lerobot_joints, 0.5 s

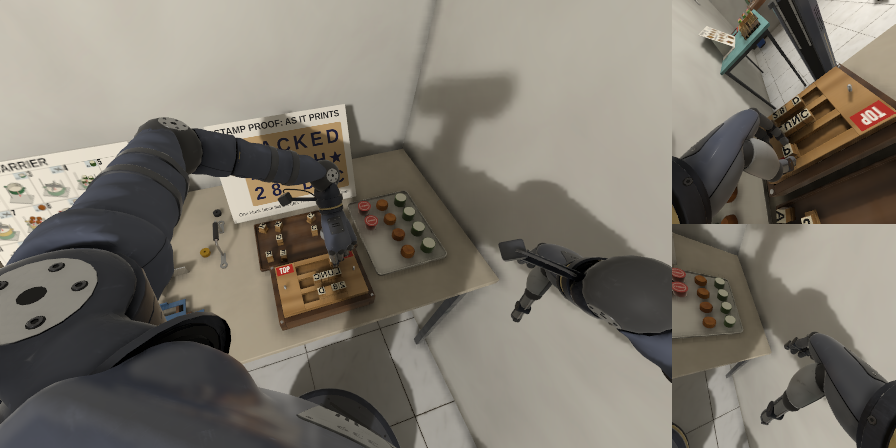R joints 52 45 -59 133 36 -98 69, 458 -146 261, 0 0 -100, 100 0 0, 96, tips 15 -12 123, 21 106 124, 4 106 125, -13 107 122, -28 104 102. L joints 75 46 -109 82 123 -67 -112, 438 227 78, 0 -1 -100, 67 74 0, 10, tips 15 -29 124, 16 -64 125, 7 -45 63, -10 -43 56, -22 -42 51. Torso joints 784. Base. Head 29 52. Camera 115 37 708, 53 30 -79, 49 -87 0
{"right_j1.pos": 52.0, "right_j2.pos": 44.7, "right_j3.pos": -58.6, "right_j4.pos": 132.6, "right_j5.pos": 35.5, "right_j6.pos": -97.8, "right_j7.pos": 68.7, "right_grip.pos": 100, "right_thumb_x.pos": 14.9, "right_thumb_y.pos": -12.0, "right_thumb_z.pos": 123.1, "right_index_x.pos": 21.1, "right_index_y.pos": 105.7, "right_index_z.pos": 124.2, "right_middle_x.pos": 3.9, "right_middle_y.pos": 106.3, "right_middle_z.pos": 125.3, "right_ring_x.pos": -12.5, "right_ring_y.pos": 106.7, "right_ring_z.pos": 121.6, "right_little_x.pos": -28.1, "right_little_y.pos": 104.4, "right_little_z.pos": 102.2, "left_j1.pos": 74.5, "left_j2.pos": 46.1, "left_j3.pos": -108.6, "left_j4.pos": 81.9, "left_j5.pos": 123.3, "left_j6.pos": -67.3, "left_j7.pos": -112.0, "left_grip.pos": 11, "left_thumb_x.pos": 15.0, "left_thumb_y.pos": -29.4, "left_thumb_z.pos": 124.2, "left_index_x.pos": 16.1, "left_index_y.pos": -63.9, "left_index_z.pos": 124.9, "left_middle_x.pos": 6.8, "left_middle_y.pos": -45.3, "left_middle_z.pos": 62.8, "left_ring_x.pos": -10.5, "left_ring_y.pos": -42.5, "left_ring_z.pos": 56.2, "left_little_x.pos": -22.1, "left_little_y.pos": -42.1, "left_little_z.pos": 51.1, "t1.pos": 783.9, "forward.pos": 0.0, "left.pos": 0.0, "turn_left.pos": 0.0, "pan.pos": 29.4, "tilt.pos": 52.3}

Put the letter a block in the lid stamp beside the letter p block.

{"right_j1.pos": 51.8, "right_j2.pos": 44.8, "right_j3.pos": -58.7, "right_j4.pos": 132.4, "right_j5.pos": 35.3, "right_j6.pos": -97.5, "right_j7.pos": 68.6, "right_grip.pos": 100, "right_thumb_x.pos": 14.9, "right_thumb_y.pos": -12.0, "right_thumb_z.pos": 123.1, "right_index_x.pos": 21.1, "right_index_y.pos": 105.6, "right_index_z.pos": 124.3, "right_middle_x.pos": 3.9, "right_middle_y.pos": 106.3, "right_middle_z.pos": 125.3, "right_ring_x.pos": -12.6, "right_ring_y.pos": 106.7, "right_ring_z.pos": 121.6, "right_little_x.pos": -28.1, "right_little_y.pos": 104.3, "right_little_z.pos": 102.2, "left_j1.pos": 82.6, "left_j2.pos": 50.4, "left_j3.pos": -110.6, "left_j4.pos": 96.2, "left_j5.pos": 118.4, "left_j6.pos": -53.1, "left_j7.pos": -87.6, "left_grip.pos": 12, "left_thumb_x.pos": 14.9, "left_thumb_y.pos": -28.1, "left_thumb_z.pos": 124.2, "left_index_x.pos": 15.1, "left_index_y.pos": -64.9, "left_index_z.pos": 124.9, "left_middle_x.pos": 5.8, "left_middle_y.pos": -43.2, "left_middle_z.pos": 73.9, "left_ring_x.pos": -10.5, "left_ring_y.pos": -40.5, "left_ring_z.pos": 62.2, "left_little_x.pos": -20.9, "left_little_y.pos": -39.7, "left_little_z.pos": 56.4, "t1.pos": 785.4, "forward.pos": 0.0, "left.pos": 0.0, "turn_left.pos": 0.0, "pan.pos": 29.4, "tilt.pos": 52.3}
